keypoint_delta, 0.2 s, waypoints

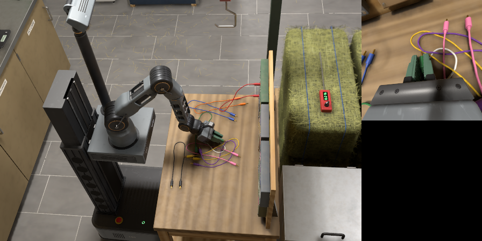R 10 1790 1238, 83 52 -21, -24 0 -97, 12. Base. Camera 1812, -8 79 60, 99 10 0

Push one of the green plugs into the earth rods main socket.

R506481498496501487502501510 B500500500
